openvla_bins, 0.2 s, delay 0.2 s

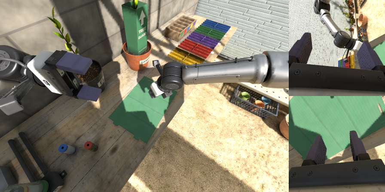R 60 -20 552, -20 26 94, 86 -42 30, 50. L -129 -33 275, 98 22 -1, -12 54 84, 94. Base. Head -3 57. Camera 578, 0 -55 -84

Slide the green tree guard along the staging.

112 129 138 132 124 124 137 126 128 130 128 133 127 255 128 128 128 128 128
